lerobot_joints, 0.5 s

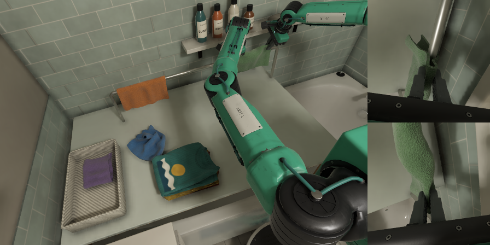R joints 99 22 -111 56 -84 56 -53, 863 -192 225, 43 9 -90, 90 -5 43, 7. L joints 85 0 -75 38 64 -72 -51, 868 1 222, 42 -10 -90, 91 4 41, 13. Torso joints 698. Base. Camera 4 440 820, 66 -10 -74, -29 -95 -13
{"right_j1.pos": 99.2, "right_j2.pos": 22.2, "right_j3.pos": -110.9, "right_j4.pos": 56.4, "right_j5.pos": -83.6, "right_j6.pos": 56.1, "right_j7.pos": -53.2, "right_grip.pos": 6, "left_j1.pos": 84.8, "left_j2.pos": -0.3, "left_j3.pos": -74.9, "left_j4.pos": 38.1, "left_j5.pos": 64.2, "left_j6.pos": -71.8, "left_j7.pos": -50.9, "left_grip.pos": 12, "t1.pos": 697.7, "forward.pos": 0.0, "left.pos": 0.0, "turn_left.pos": 0.0}

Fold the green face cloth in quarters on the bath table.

{"right_j1.pos": 99.3, "right_j2.pos": 22.2, "right_j3.pos": -110.8, "right_j4.pos": 56.5, "right_j5.pos": -83.5, "right_j6.pos": 56.2, "right_j7.pos": -53.2, "right_grip.pos": 6, "left_j1.pos": 84.7, "left_j2.pos": 0.1, "left_j3.pos": -75.0, "left_j4.pos": 39.1, "left_j5.pos": 63.9, "left_j6.pos": -71.9, "left_j7.pos": -50.3, "left_grip.pos": 8, "t1.pos": 697.7, "forward.pos": 0.0, "left.pos": 0.0, "turn_left.pos": 0.0}
